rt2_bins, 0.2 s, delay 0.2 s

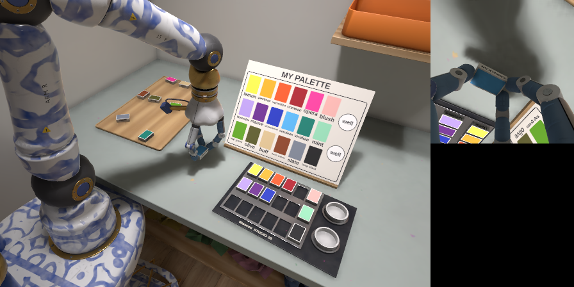R 329 -184 54, 1 0 -100, 99 -13 1, 31, tips 0 -45 147, 10 7 146, -11 7 146. Base. Camera -199 -407 540, 72 26 -64, 37 -93 4

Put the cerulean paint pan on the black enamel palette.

0 120 92 128 127 128 125 226 128 128 128 128 128 128 128 128 128 128 128 128
